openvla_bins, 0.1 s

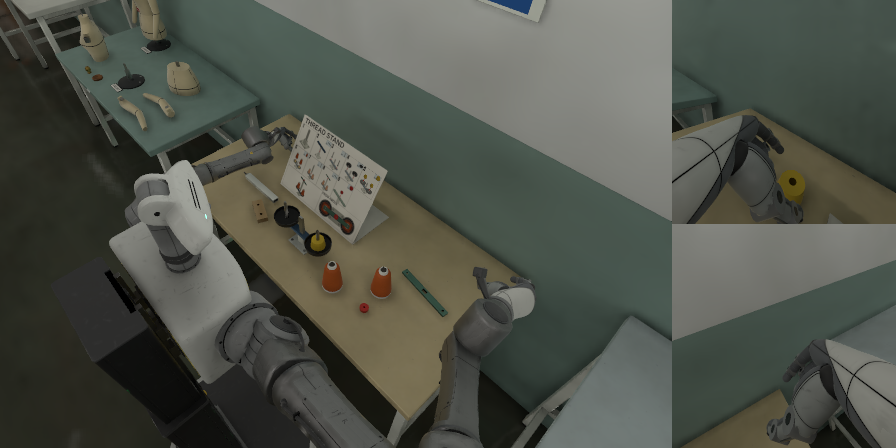R 365 127 935, -1 -17 99, 100 -1 1, 38, tips 12 13 134, 16 88 136, 7 47 80, -11 43 71. L -163 -329 1750, 71 41 58, 8 76 -64, 51, tips 11 -5 134, 16 -97 136, 7 -47 80, -11 -43 71. Base. Camera 1192, 0 -64 -77

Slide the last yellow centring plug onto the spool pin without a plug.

128 128 128 128 128 128 93 128 128 128 128 128 128 128 128 128 128 128 128 129 129 129 128 128 128 124 128 128 128 128 129 128 128 128 128 128 128 128 128 128 128
